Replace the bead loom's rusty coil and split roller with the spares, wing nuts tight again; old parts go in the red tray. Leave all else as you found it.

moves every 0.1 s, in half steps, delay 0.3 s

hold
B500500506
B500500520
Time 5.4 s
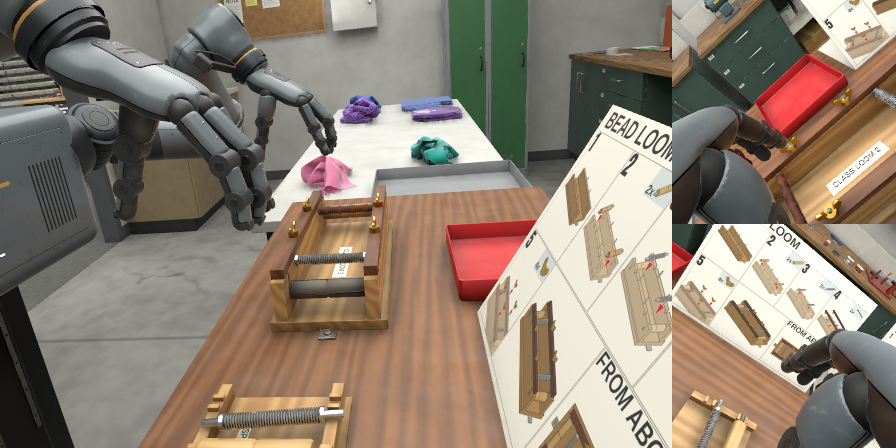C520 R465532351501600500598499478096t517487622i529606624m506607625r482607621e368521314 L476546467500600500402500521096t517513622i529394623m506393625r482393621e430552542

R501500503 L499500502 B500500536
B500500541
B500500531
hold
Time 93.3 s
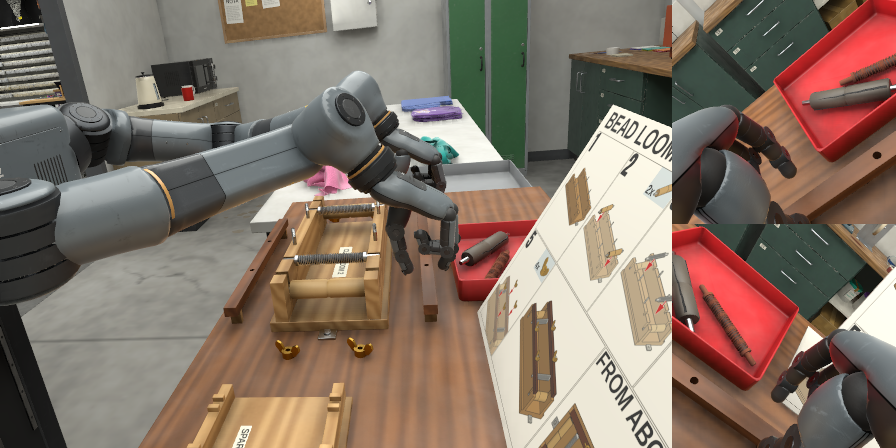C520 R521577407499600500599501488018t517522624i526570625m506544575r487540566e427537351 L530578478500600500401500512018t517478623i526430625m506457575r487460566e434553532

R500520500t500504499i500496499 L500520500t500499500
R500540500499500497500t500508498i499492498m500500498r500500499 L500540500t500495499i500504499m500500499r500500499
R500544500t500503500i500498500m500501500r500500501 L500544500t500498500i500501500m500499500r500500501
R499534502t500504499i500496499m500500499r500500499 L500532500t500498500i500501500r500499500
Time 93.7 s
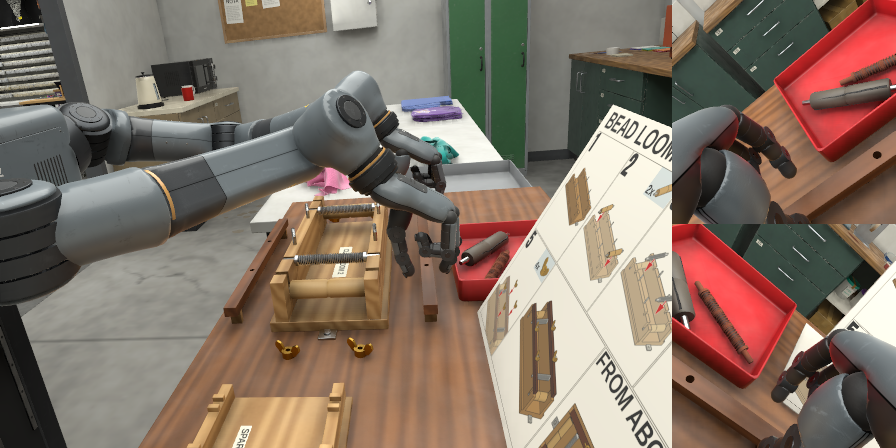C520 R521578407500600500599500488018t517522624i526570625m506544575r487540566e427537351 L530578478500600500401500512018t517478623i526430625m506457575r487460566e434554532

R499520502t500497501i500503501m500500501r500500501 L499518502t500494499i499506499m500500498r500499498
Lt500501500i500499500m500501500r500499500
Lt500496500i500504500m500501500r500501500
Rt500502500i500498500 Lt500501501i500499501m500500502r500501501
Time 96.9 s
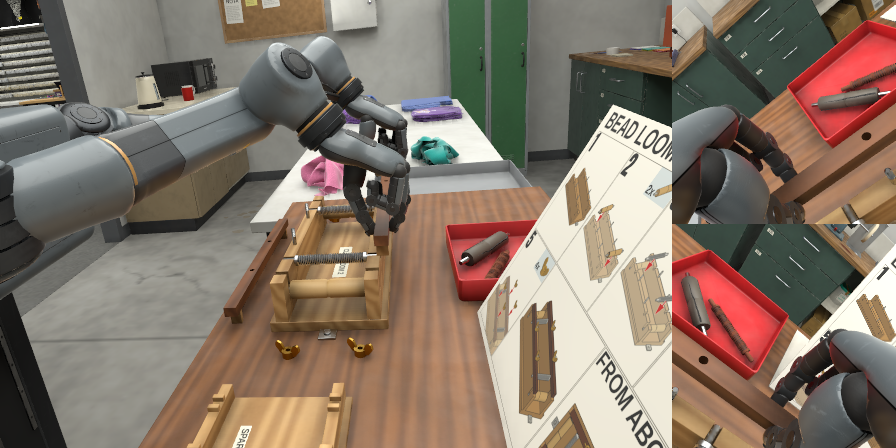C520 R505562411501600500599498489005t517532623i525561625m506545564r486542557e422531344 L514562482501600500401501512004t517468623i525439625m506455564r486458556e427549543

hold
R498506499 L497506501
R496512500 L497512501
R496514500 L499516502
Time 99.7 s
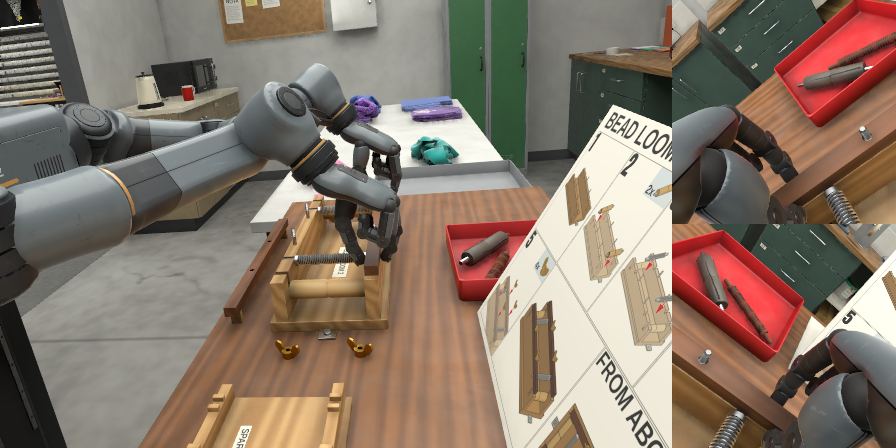C520 R503574412501600500599499489010t517528623i525564625m506545564r487542557e422535343 L513573483500600500401500512009t517471623i525435625m506455564r486458556e424553545

Rm500500506r500499505 Lm500500505r500500505
Lm500499504
Rr500500502 Lr500500502
hold
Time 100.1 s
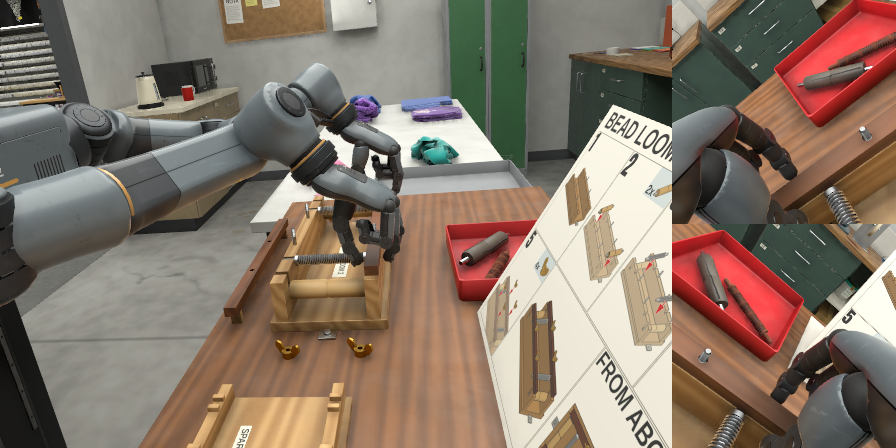C520 R503574412501600500599499489015t517525623i525568625m506543573r487540565e421535343 L513573483500600500401500512014t517475623i525432625m506457573r487460564e424553545

hold
R497474501501500503500t500498500i500502500 L492476502501500503500t500503500i500498500
R490450501501500505500 L479452504500500507500
R462450505502500508500i500502500 L453450505499500509500
R435466508500500512500 L426466507500500512500
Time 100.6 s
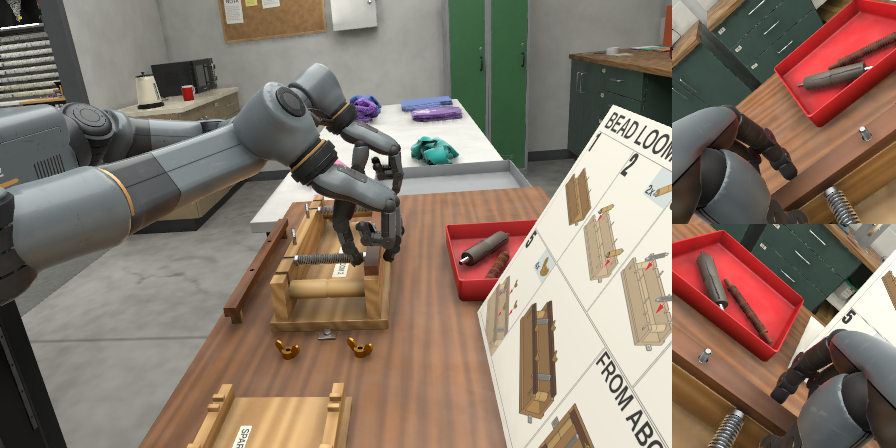C520 R503574412501600500599499489015t517525623i525568625m506544574r487540566e421535343 L513573483500600500401500512015t517475623i525432625m506456575r487460566e424553545

R419480510502500513500e483482481 L412482511503498514500
R412492511502500513500 L408492513502498515500
R409500511501500514500 L407498512501500517500
R409504511502500515500 L407502512502500515500
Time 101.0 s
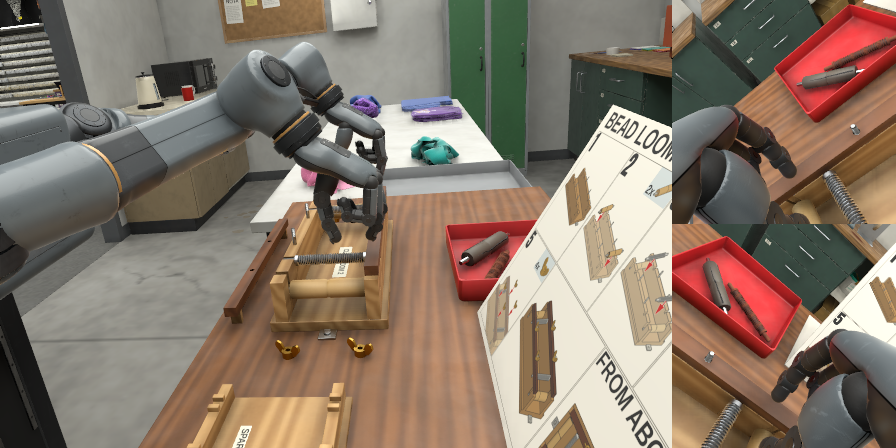C520 R495564413495600500599505489018t517523623i526570625m506544574r487540567e420531342 L503564484494600500401494512018t517478623i526430625m506456575r487460566e423549548

R412512511502500515500 L407508512502500515500e455482533
R416526508501500514500 L409518511501500517500
R428542508501498514500 L425536509502500515500
R442552507502500513500 L443552506502500513500
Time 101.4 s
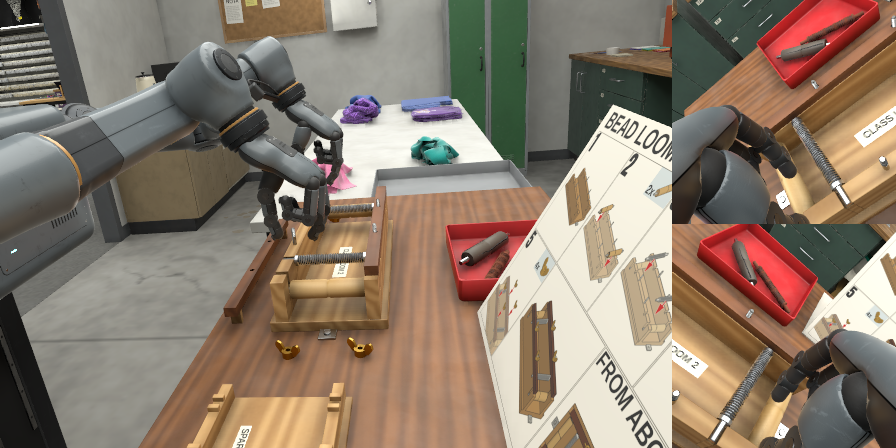C520 R473564415484599502598516489018t517523623i526570625m506544574r487540567e415529335 L479563487483598502402482511019t517478623i526430625m506456575r487460566e411545557

R456550507500500512500e493512491 L467558504499500509500
R466542506501500510500 L487552502
R480522502 L496530500
R494508499
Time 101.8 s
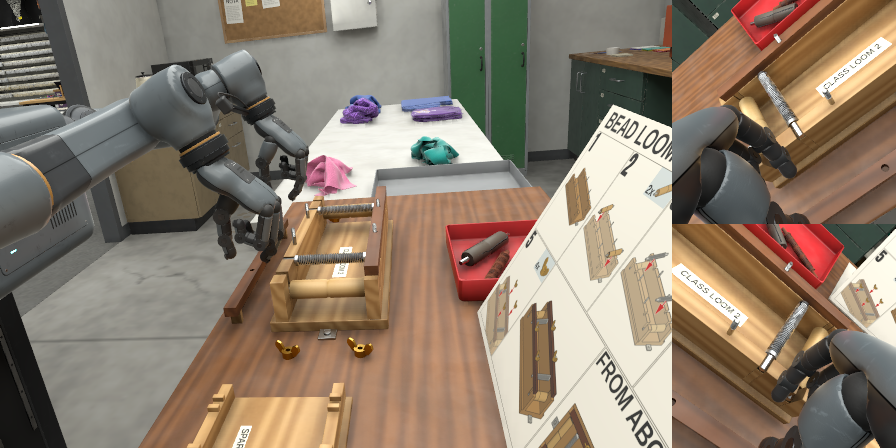C520 R458573417475597503596525489018t517523623i526570625m506544574r487540567e412533333 L464572488473596503404473511019t517478623i526430625m506456575r487460566e402546562

hold
R500500500 L500500500
hold
hold
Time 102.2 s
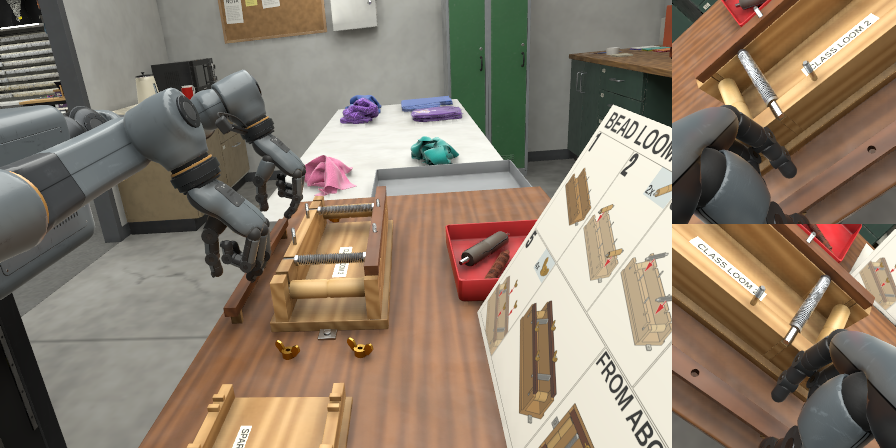C520 R454577417472596503595528490018t517523623i526570625m506544574r487540567e412534332 L463578488472596503405472511019t517478623i526430625m506456575r487460566e401547562

R499520502i500499500 L500520500t500498500i500502500
R499540502t501505500i500495499m500500499r500500499 L500540500t500494499i499506498m500500499r500500499
R499542502498498499500t500501501i500498500m500500501r500500501 L500544500t500499500i500502500m500501500r500500501
R499534502t500502500i500498500m500500501r500501500 L500534500t501495499i500505499m500500499r500500499
R500518500t500507499i499493499m500500498r500500498 L497520501t501491498i500508498m500500497r500500497
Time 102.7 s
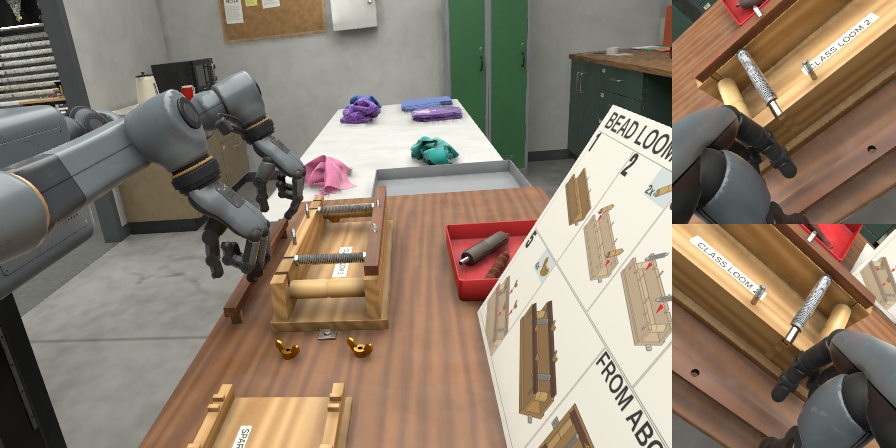C520 R454581417472596503595528490018t517523623i526570625m506544574r487540567e412536332 L463581488472596503405472511017t517477623i526431625m506456575r487460566e400548562

R498506499t500501500i500500501m500501500r500499500 L498504499501500498500t500501500i500500501m500500501r500500501
Rt500498500i500502500m500500501r500500501 Lt499504501i500495501r500500502
R500500500t500500501i500502500 L500500500t499503501i500498501m500500502
Rt500504500 Lt500495500i499506499m500500499r500500499
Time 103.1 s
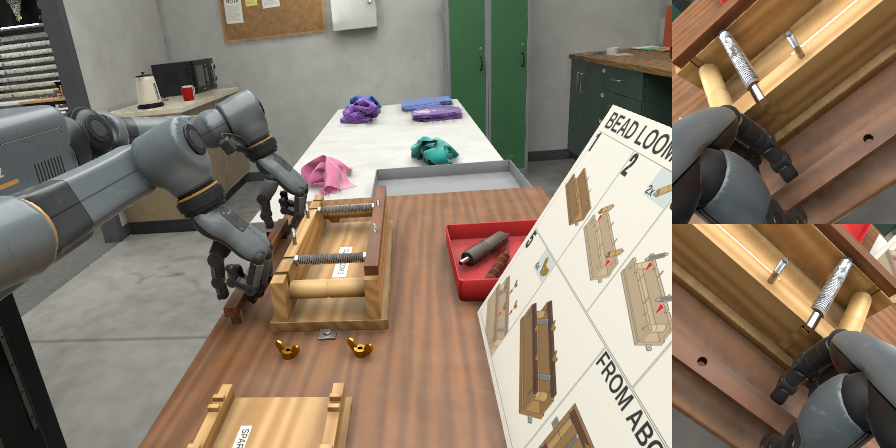C520 R454586418472596502596528490011t517527623i525565624m506544574r487541566e412538333 L463587488472596503405472511008t517471622i525437624m506456573r487460565e399550562

Ri500501500 Lt501489498i499511497m500500497r500500497
Rt500505500 Lt500497500i500502500m500500501r500500501
Rt500504500 Li500501500m500500501r500500501
Rt500504500 Lt501495499i500506498m500500499r500500499
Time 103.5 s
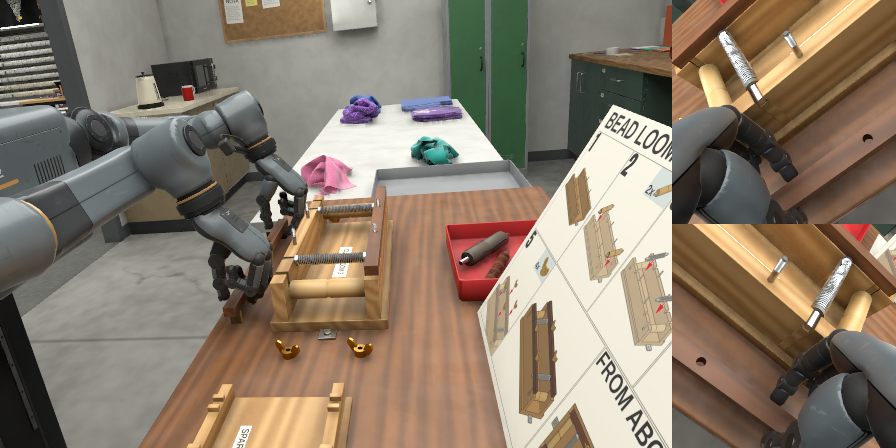C520 R454586418472596502596528490010t517529624i525566625m506544575r487540567e412538332 L463587488473596503404473511008t517472623i525437624m506456574r487460566e399550562

Rt500504500 Lt501489497i499511496m500500497r500500497
Rt500504500 Lm500500497r500500497
Rt500501500i500499500 Lt501489497i499511497m500500497r500500497
Rt501505498i500493499m500500498r500500498 Lm500500497r500500497
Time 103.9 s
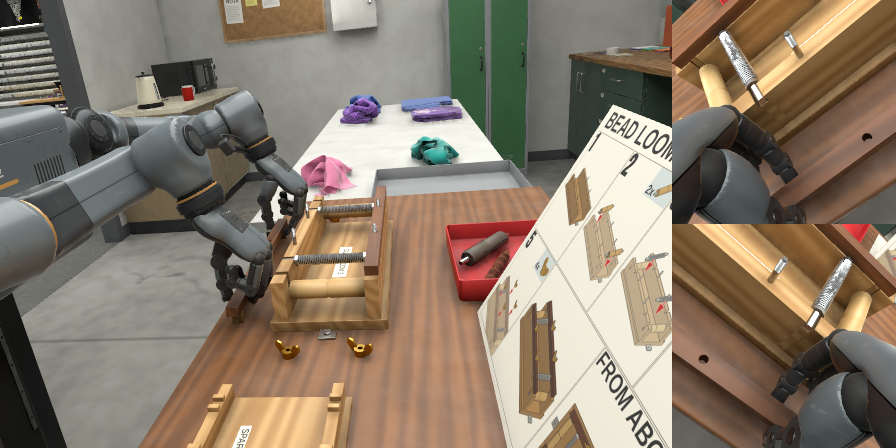C520 R454586418473596502596528490006t517533624i525568625m506544575r487541567e412538333 L463587488473596503404473511006t517470623i525438624m506456573r487460565e399550562

Rt501510496i499489497m500500497r500500497 Lm500500497r500500497
Rt501511496i499488497m500500497r500500497 Lm500500497r500500497
R500498500t501512496i499488496m500500497r500500497 L500498500
R500488500m500500497r500500497 L500488500i499511496m500500497r500499498
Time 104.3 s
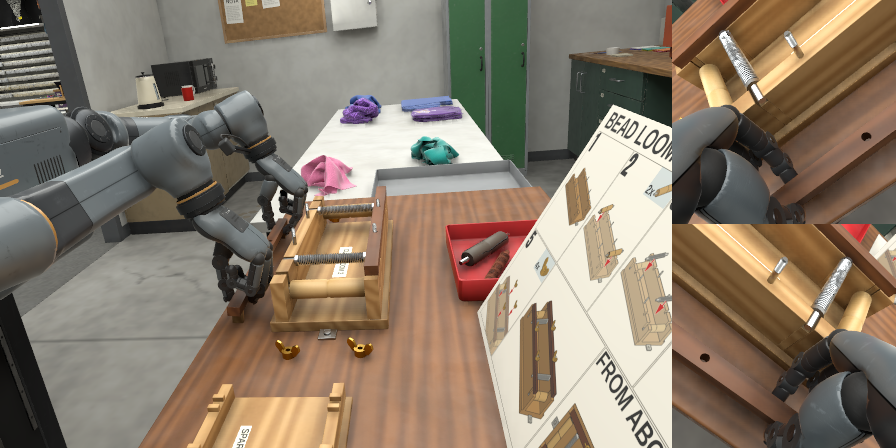C520 R454586418473596502596528490004t517535623i525566625m506544574r487541566e412538333 L463587488473596503404473511005t517469623i525439624m506456569r487460561e399550562

R500476500m500500497r500500497 L500476500
R498466499m500500497r500500497 L498468499
R498464499 L499466502m500499498r500499499
R500476500i499489497m500500497r500501497 L500476500
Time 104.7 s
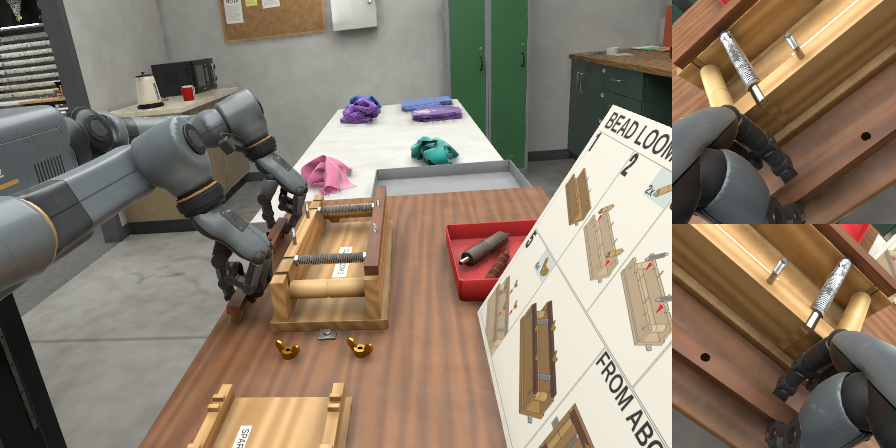C520 R454585418473596503596528490002t517536623i525566624m506544571r487541562e412538333 L463586488473596503404473511005t517469623i525439625m506456567r487459559e399549562

hold
Rm500500497r500501498
hold
R500494500 L502496501
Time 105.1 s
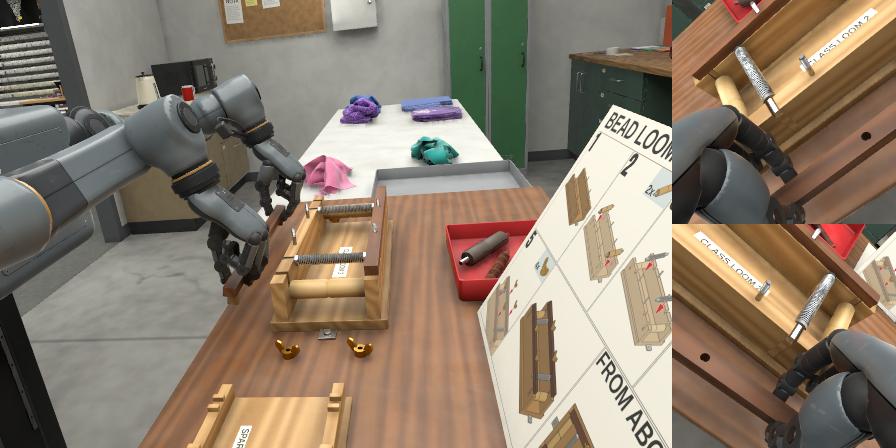C520 R454579418473596502596527490003t517536623i525566624m506544567r487541559e412535333 L463579488473596503404473511005t517469623i525439624m506455564r487458557e401547562

R507474500m500501499r500501499 L509474501
R520452498 L519452500
R530440497 L533438496
R540436496502502501500e510468511 L545436494500502500500
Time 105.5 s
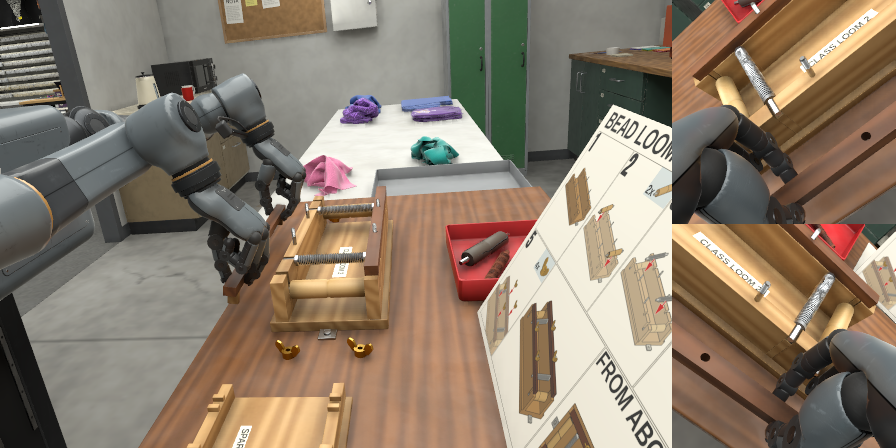C520 R454578418473596502596528490002t517536623i525566625m506544564r487542557e413534333 L464578488473596503404472511005t517469623i525439624m506455564r487458557e402547562

R550452495 L553452492
R554470495500502500500 L558472493500502500500
R547486495 L552486494
R535496495 L540494496500502500500
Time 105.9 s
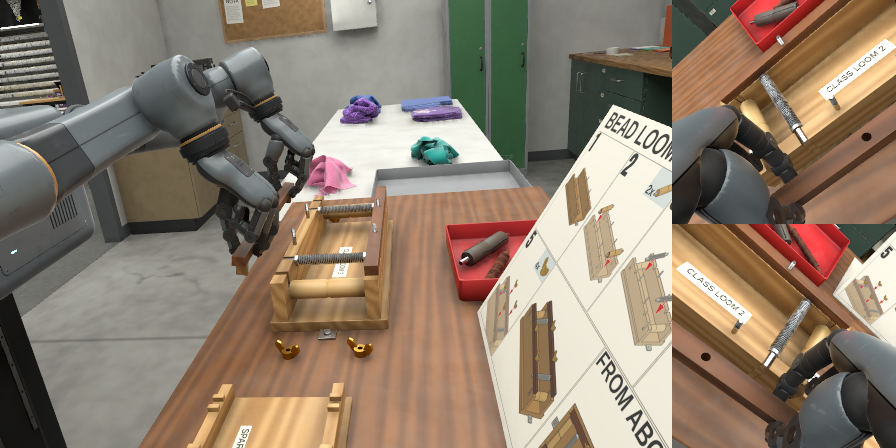C520 R460566417472596503596528489003t517536623i525566625m506545564r486543556e414529335 L470567488473596503405472511005t517469623i525439624m506455564r487458557e409545558

R518500497 L520498498
hold
L500500500499500497500
hold
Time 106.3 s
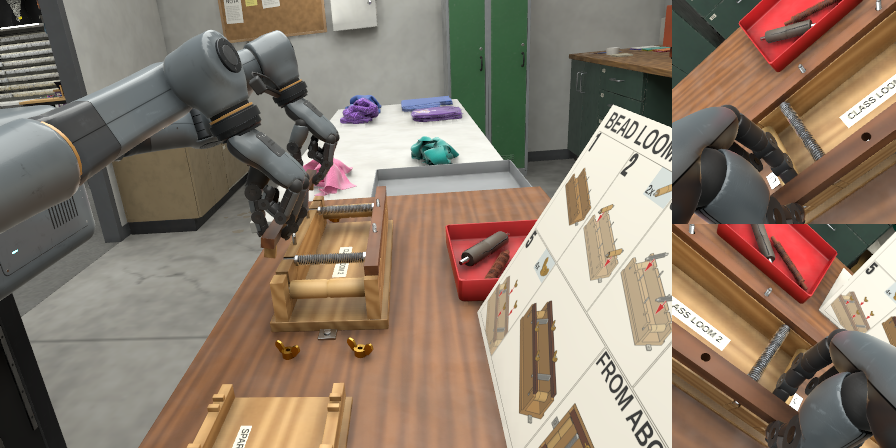C520 R471562416472596503595528488003t517536623i525566625m506545564r486543556e417528338 L481563487472596504405472512005t517469623i525439624m506455564r487458557e418545553

hold
hold
hold
R498504499499500490500 L496502500498502492500
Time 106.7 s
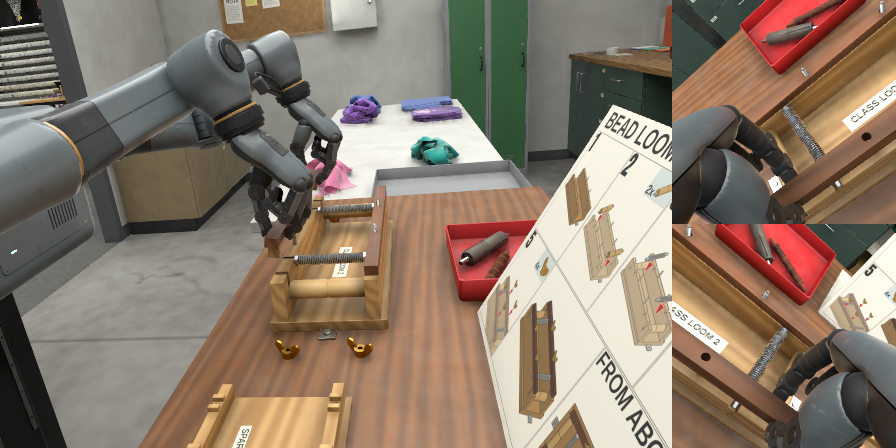C520 R471562416472596503595528488003t517536623i525566625m506545564r486543556e417528338 L482563486473596504405472512005t517469623i525439624m506455564r487458557e418545552

R497510501499500483500 L494506499497502482500
R496512500498500480500 L491510499496500479500
R496512500498500480500 L493510500498500480500
R498512499498500487500 L498508499498500487500
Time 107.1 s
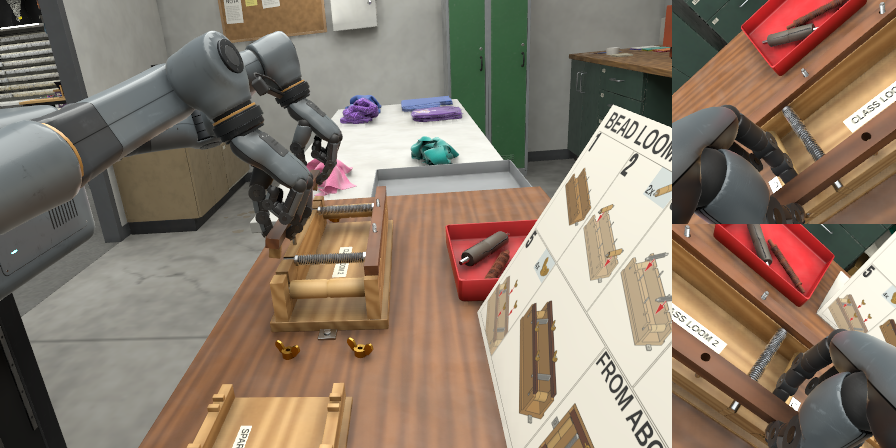C520 R471563416477597503597523488003t517536623i525566625m506545564r486543556e416529337 L482563486477597503404477513005t517469623i525439624m506455564r487458557e415546554

R501510498 L501508498
R504508498 L503510499
R503506499t502510497i499488496 L503508499
R502506501 L502506501
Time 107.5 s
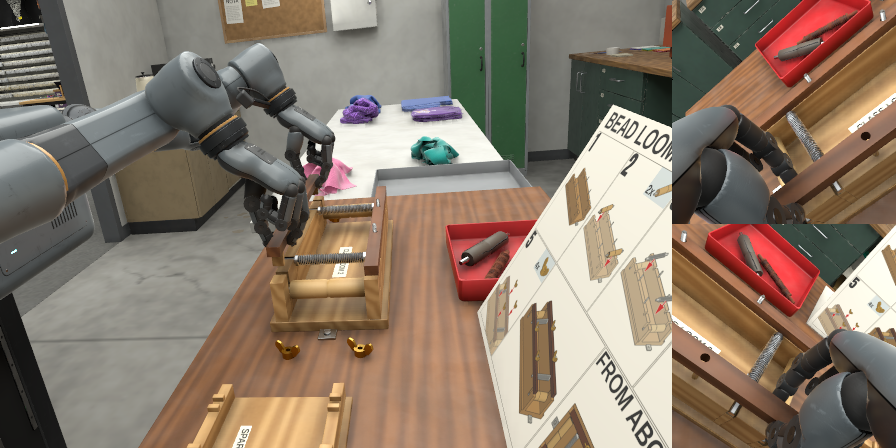C520 R471566416488599501599512487003t517536623i525566625m506545564r486543556e415530335 L482565486489599502401489513005t517469623i525439624m506455564r487458557e411547557

R500506500 L500506500
R498506499
hold
R500500500 Lt500491498r500499499
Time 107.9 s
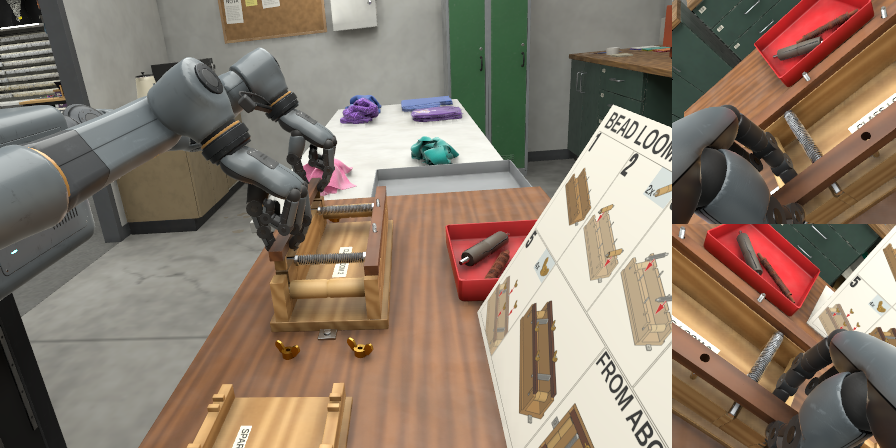C520 R472567416488599501599512487003t517536623i525565624m506545564r486543556e415531335 L482567486489599502402489513005t517469623i525439624m506455564r487458557e411547557

hold
R500502500 L498502499
R500512500 L500512500t501489498i499512496
R500522500 L500520500
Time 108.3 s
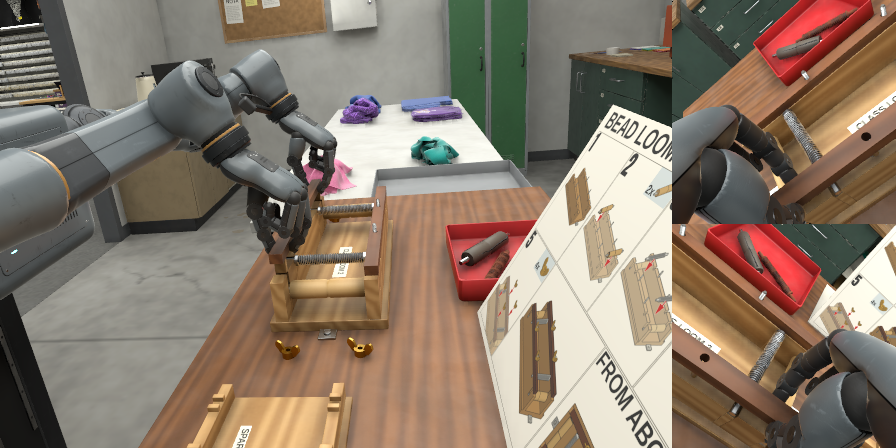C520 R472568416488599501598512487003t517536623i525565624m506545564r486543556e415531335 L482567486489599502402489513005t517469623i525439624m506455564r486457557e411547557

R500522500 L500522500
R500518500t501508498i499491498 L500520500t500492498i499509497
R500512500t501503499i500497499 Lt500497499i500503499
Rt500499500i500501500 Lt500501500i500499500
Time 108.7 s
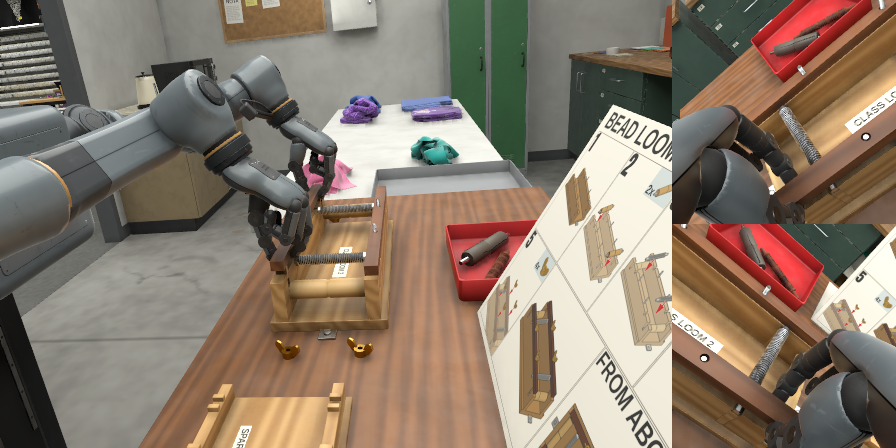C520 R472571416488599501598512487003t517536623i525565624m506545564r486543556e415533335 L482571486489599502402488513005t516469623i525439625m506455564r486457556e410549557

Ri500501500 Lt500501500i500499500
Rt500499500i500502500 Lt500502500i500498500
Rt500498500i500502500 Lt500502500i500498500
Rt500497500i500503500 Lt500504500i500496500
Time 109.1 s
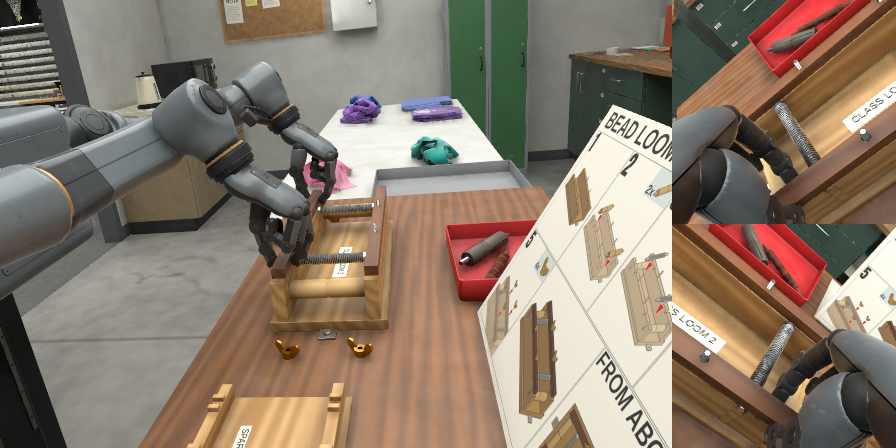C520 R472573416488599501599512488006t517534623i525567624m506545564r486543556e415533335 L482573486489599502402489513008t516471624i525437625m506455564r486457556e409549557

Rt500496500i500501500m500500502r500499502 Lm500500502r500501502
Rt500494500m500499505r500499505 Lm500501505r500501505
Rt500494500i500499500m500498507r500497506 Li500498500m500500506r500501505
Rm500499507r500498506 Li500499500m500500506r500501505
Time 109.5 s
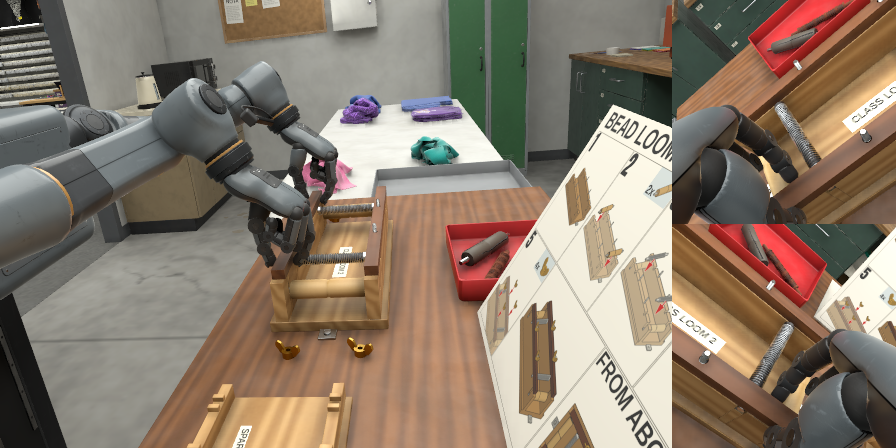C520 R472573416488599501599512488010t517531623i526569624m506545564r486543557e415533335 L482572486489599502402489513013t516474624i525434625m506455564r486457557e409549557

Rm500500506r500499505 Lt501501500m500500506r500501505
Rr500500504 Lr500501504
Lr500501503
Lm500500501
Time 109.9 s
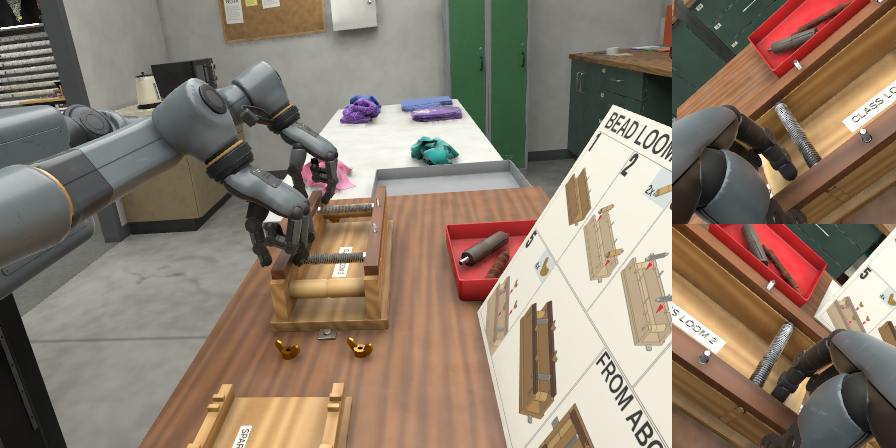C520 R472573416488599501599512488014t517525623i525568624m506543573r487540564e415533335 L482572486489599502402489513014t516475624i525432625m506456572r487459564e409549557

R501496498500498500500t500502500i500499500 L502496501t500497500i500502500m500500501
R511478486501490498500 L513478510498508499500t500496499i500503499
R525462470500482496500t501506499i500495499m500500499r500500499 L529460522498518496500t500498500i500502500
R542472448501476494500t500501500i500498500m500500501r500501500e466484471 L551470540499522495500t500497500i500503500
R558492430501470494500t500503500i500498500m500501500e459494467 L572492555497526493500t500493499i499507499m500500497r500500498
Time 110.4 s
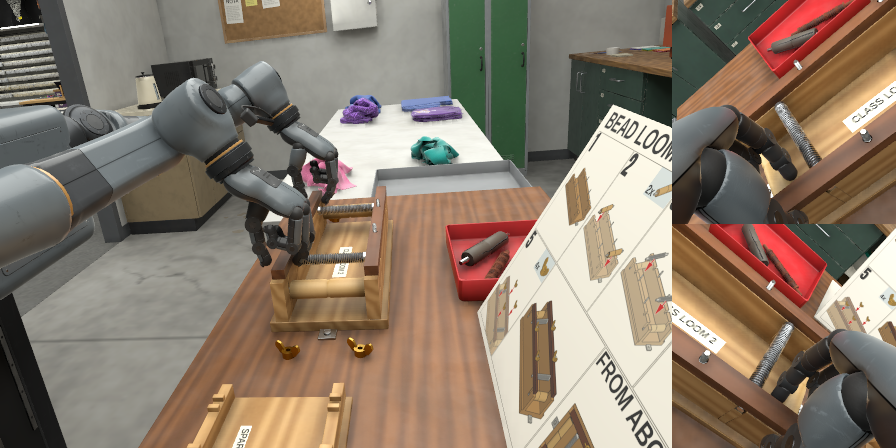C520 R472572415488599501599512490014t517526623i525568624m506543574r487540567e414532334 L483572486489599502402489514013t517474623i525433625m506456575r487460566e409549558

R567516423501468494500t500498501i500501501m500500501r500500501e462506470 L581518560497528493500t500499500i500501500m500501500r500499500
R567536423502468492500t500502500i500499500e466516475 L579536559497528493500t499503501i500497501m500500501r500500501
R561546429502468492500t500498500i500500501e473518479 L571548554498528492500t500504501
R553550434502470492500e482518487 L562556548498526492500
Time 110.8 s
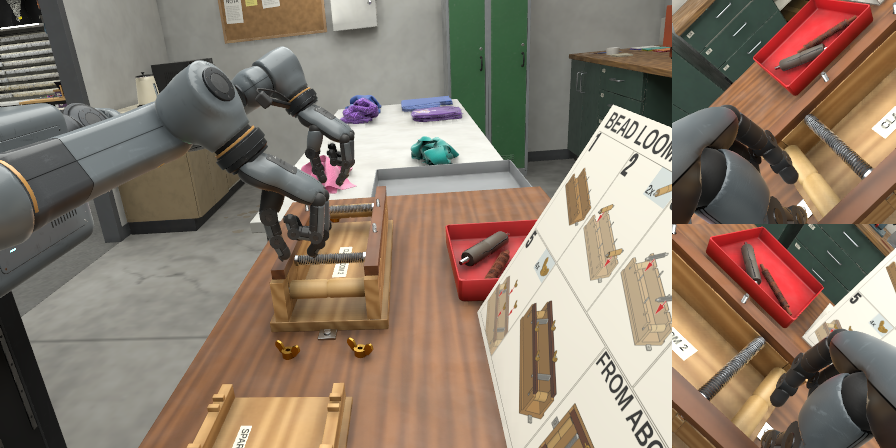C520 R483568403493600500599507510009t517529623i525565624m506544575r487541566e406531328 L495567496493600501406493532005t517469623i525439624m506456573r487460565e410548557

R543546447501474494500i500501500e488514493 L551552540497522493500t500501500
R533538459500480496500e497512498 L542540532499516495500
R518522478500490496500 L522524518500510496500
R504508493
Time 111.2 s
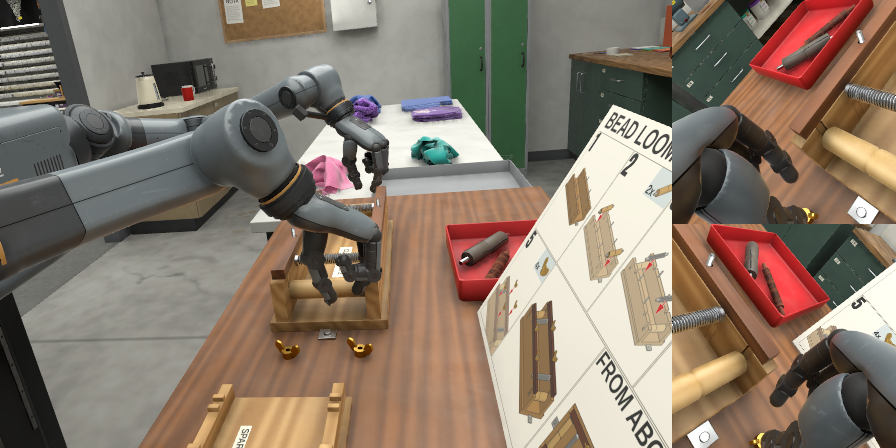C520 R496578388498600500595502532011t517527623i525565625m506544575r487540567e402535325 L510578508498600500414498551010t517472624i525435625m506456575r487460567e412553555

hold
R497498501500500500500
R500500500 L502500501
L502500501
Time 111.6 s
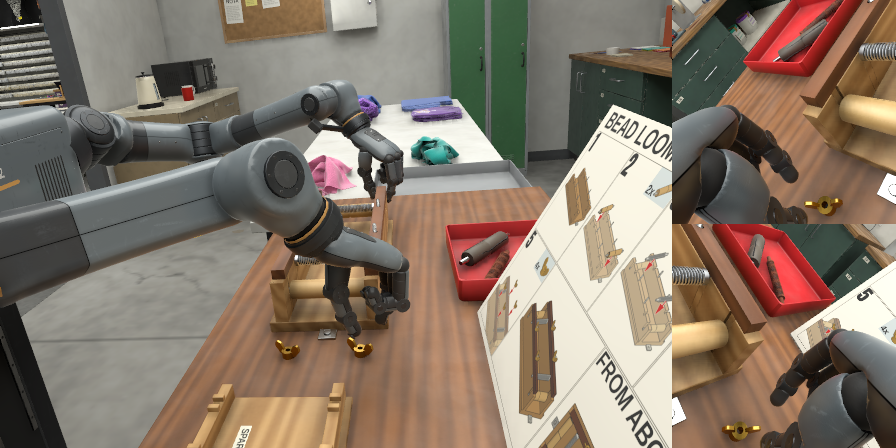C520 R500582384500600500592500539012t517527623i525566625m506544575r487540567e402536325 L514582511500600500417500556011t517473624i525435625m506456575r487460567e413555554

hold
hold
R499518502 L499518497t500497499i500503499
R498538503500498500500t501505499i500496499m500500499r500500499 L501536498500498500500t500493499i499507498m500500498r500500498
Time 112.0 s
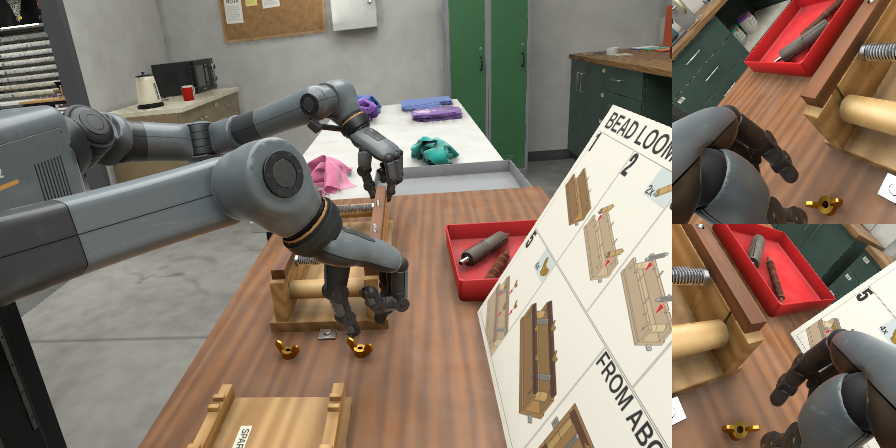C520 R500582384500600500592500539012t517527623i525566625m506544575r487540567e402536325 L515582511500600500417500556011t517473624i525435625m506456575r487460567e413554554

R499544502t500502500i500498500r500500499 L501540498t500498500i500503500m500500499r500500499
R500534500t500502500 L501532498t501495499i500505499m500500499r500500499
R500518500t500505499i499495499m500500498r500500499 L500518500t500502501i500498501m500500501r500500501
Rt500499500i500500501m500500501r500500501
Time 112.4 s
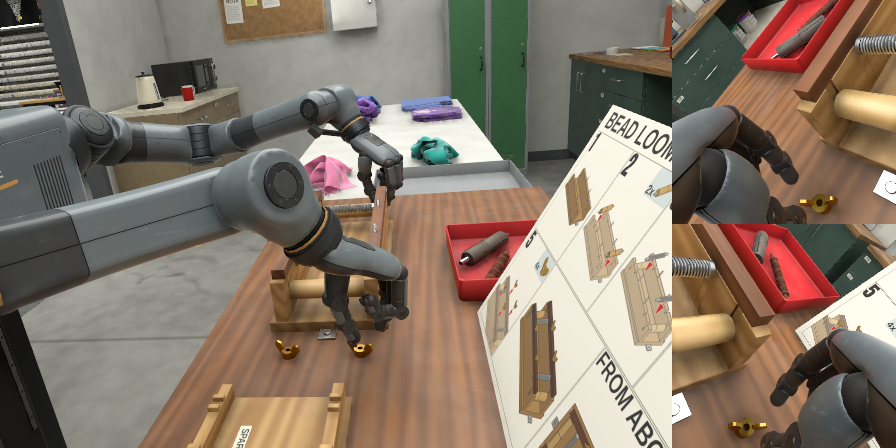C520 R499587384500600500592500540008t517529623i525564624m506544575r487540566e402539325 L515587511500600500417500555004t517468623i525439624m506456574r487460566e412557553

Rt500503499i500496499m500501500r500500499
Rt500499501i500500501m500500501r500500501 Lt500497500i500502500
Rt500502501i500496500 Lt500493500i499505500
Rt500502501 Li499505500
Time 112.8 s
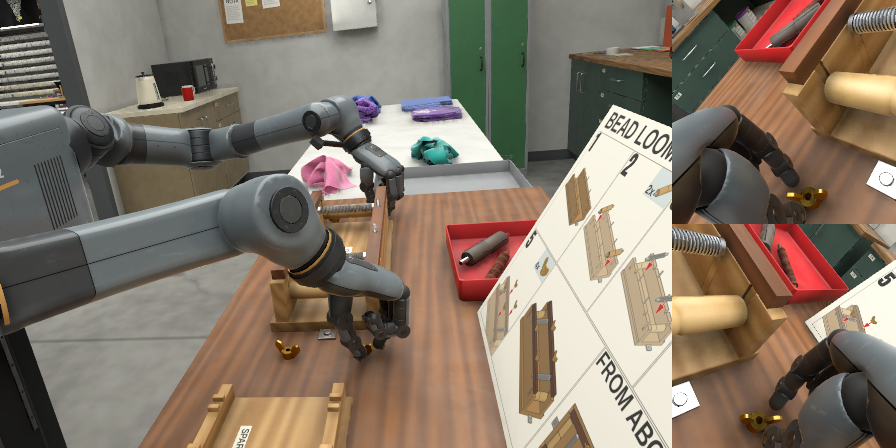C520 R499590384500600500592500540005t517531623i525562625m506544574r487540566e402540325 L515591511500600500417500555006t517470624i525438625m506456575r487460567e412558553

Rt500504500i500495500 Lt500494500i499506500
Rt500505500i500495500 Lt500494500i499506500
Rt500505500i500495500 Lt500494500i499506500
Rt500504500i500494500 Lt501496498i500505498
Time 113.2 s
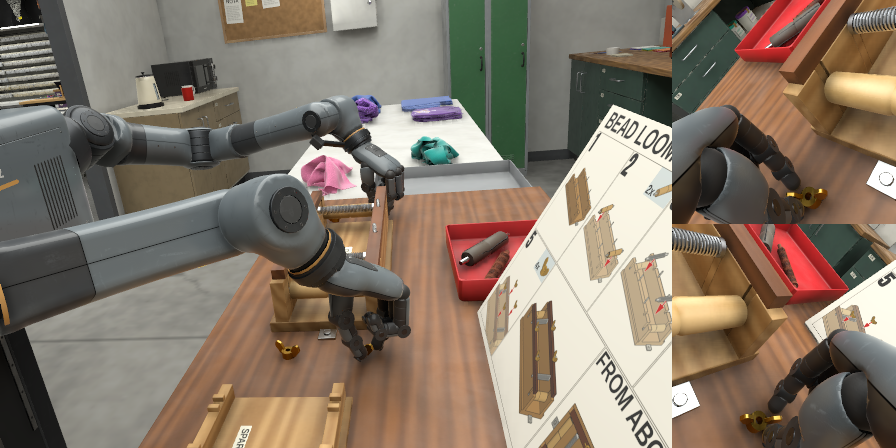C520 R499590384500600500592500540000t517534624i524558625m506544575r487540567e402540325 L515591511500600500417500555000t517463624i524443625m506456575r487460567e412558553

Rt500505500 Lt501492496i499510495m500500497r500500498
Rt500504499i499495498r500500499 Lt502487494i499513493r500500497
Rt501509497i499491496m500500497r500500497 Li499511494m500500497r500500497
Rt502513495i499487494 L498498499t503486496i499512495m500500497r500500497
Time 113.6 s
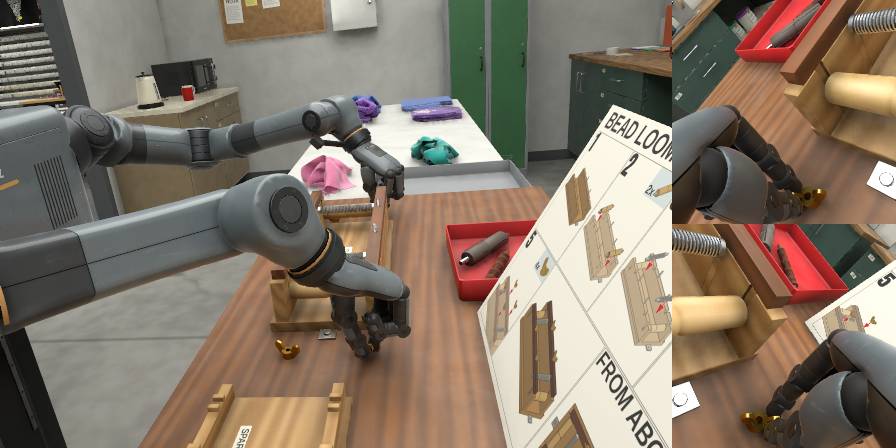C520 R499590384500600500592500540000t517537624i524554626m506544575r487540567e402540325 L515591511500600500417500555000t516462624i524448625m506456575r487460567e412558553

R498490499t502512495m500500497r500500497 L498488499t504488496m500500497r500500497
R497478501t503513495i499486494m500500497r500500497 L500476500m500500497r500500497
R499466502m500500497r500500497 L500466500
R500462500m500500497r500500497 L500464500i499514494m500500497r500500497
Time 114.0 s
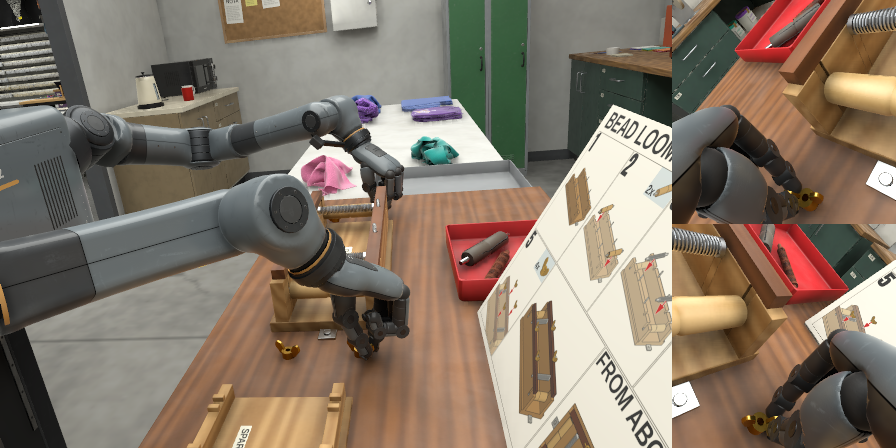C520 R499590384500600500592500540000t516539623i524552625m506544572r487540564e402539325 L515590511500600500417500555000t515459623i524447625m506456570r487460562e412557553

R500474500 L500476500
Rm500500497r500501497 L500492500m500500497r500499498
R500500500
Rt504512496m500500497r500501498
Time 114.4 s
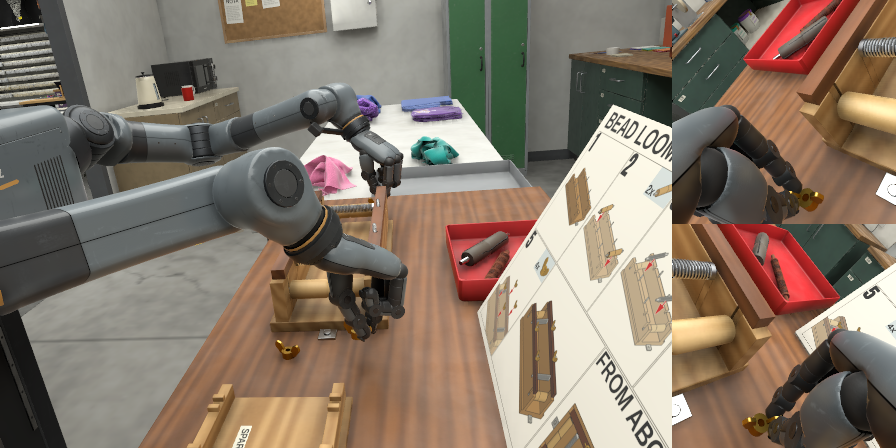C520 R499583384500600500592500540000t516540623i524552625m506544568r487540560e402537325 L515583511500600500417500555000t515459623i524447625m506456566r487460559e413555554

R501496503 L498496496m500499499r500499499
R503476518 L498476480
R506454536m500501499r500501499 L499454462
R511436553 L498440448500502500500
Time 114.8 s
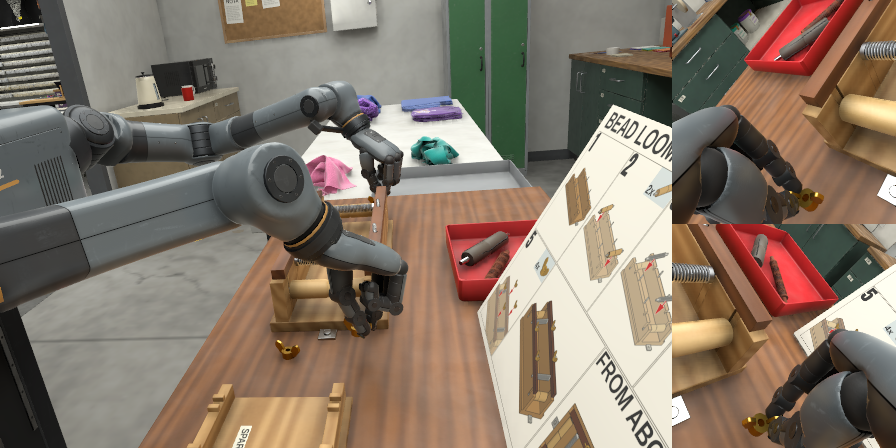C520 R499583384500600500592500540000t516539623i524552625m506544565r487542557e402537325 L515583511500600500417500555000t515459623i524447625m506456564r487459557e413555554

R513428561 L498432441
R513422564e541472533 L498428433500504500500
R512424565e544468540 L497432426t505488496r500499499
R515438576e545474545 L496446416500502500500
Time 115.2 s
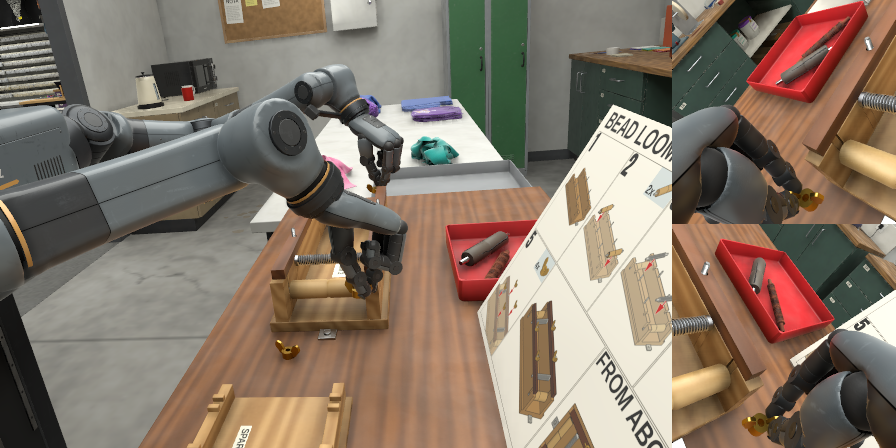C520 R502570395500600500592500540000t516539623i524552625m506545564r486542556e409534330 L514571500500600500417500556000t515459623i524447625m506455564r487458557e419552550

R517460585 L498460410500502500500
R519486590 L497478407498504499500
R518504587 L497494412
R515508576 L498502425500502500500
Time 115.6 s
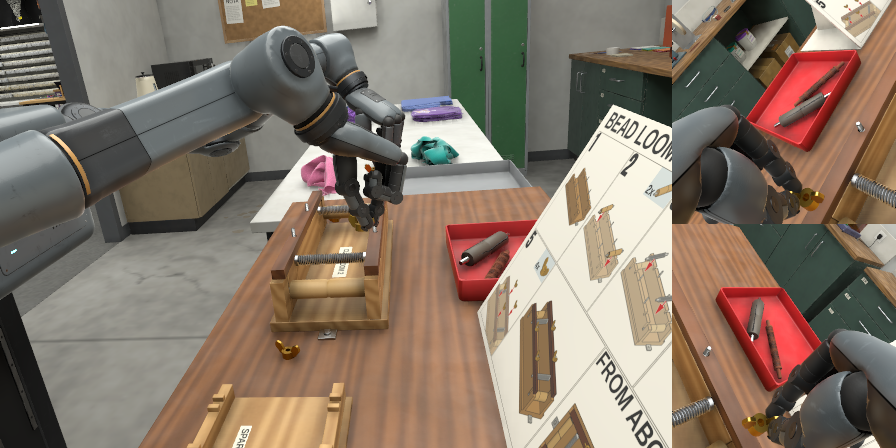C520 R504557409500600500592500540000t516539623i524552625m506545564r486542556e416529337 L514559484500600500418500558000t516459623i524447625m506455564r486457556e426549545

R511508560499500497500 L498504441
R505504531 L496504467
R501500510 L497502489
hold
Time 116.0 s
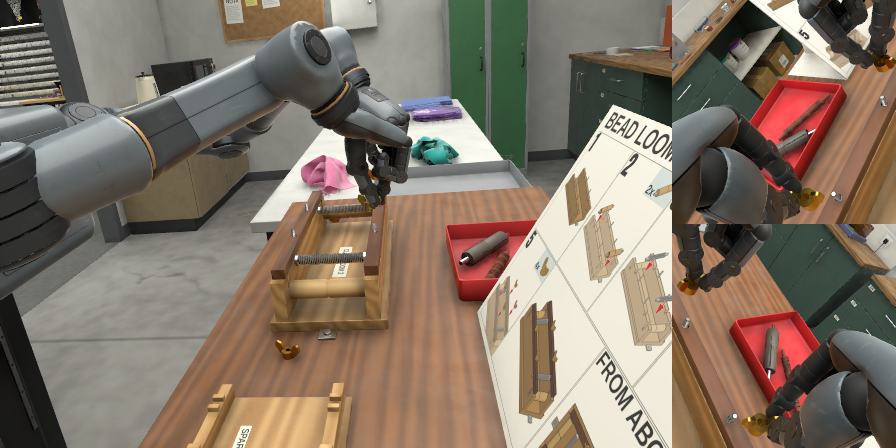C520 R508558428500600500592500540000t516539623i524552625m506545564r486542556e427529352 L514558465500600500420500559000t516459623i524447625m506455564r486457556e434549534

hold
R498514499504500498500 L501514503495500497500
R501528498510500494500t505513496 L500528504491500495500
R501530498510500494500 L498528503491500495500e482518519
